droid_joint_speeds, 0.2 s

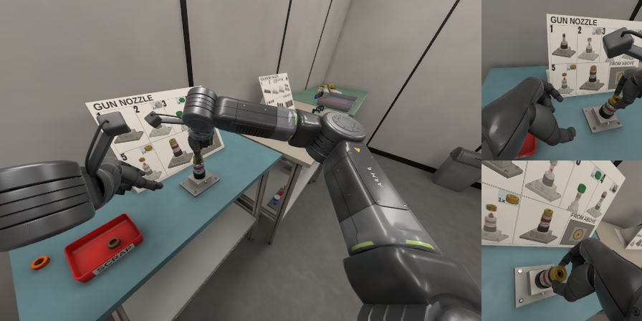R joints 113 36 -90 97 66 -86 75, 591 -159 119, 0 1 -100, 97 -25 0, 15, tips 14 26 124, 15 66 125, 7 45 62, -10 43 56, -22 42 51. L joints 107 30 -81 124 50 -86 135, 497 -12 157, 30 -60 -74, -89 -45 0, 35, tips 15 -12 124, 15 -81 126, 7 -43 74, -10 -40 66, -22 -40 59. Torso joints 189. Base. Camera 152 -46 437, 68 -44 -59, -49 -87 8

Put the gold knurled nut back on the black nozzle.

[-0.01, -0.52, -0.04, -0.45, -0.03, -0.99, 1.43, 1.00, -0.004, -0.018, 0.004, -0.001, 0.017, 0.006, 0.000, 0.000, 0.000, 0.000, 0.000, 0.000, 0.000, 0.000, 0.000, 0.00, 0.00, 0.00, 0.00, 0.00, 0.00, 0.00, 0.63, 0.000, 0.000, 0.000, 0.000, 0.000, 0.000, 0.000, 0.000, 0.000, 0.000, 0.000, 0.000, 0.000, 0.000, 0.000, 0.000, 0.000, 0.000, 0.00]
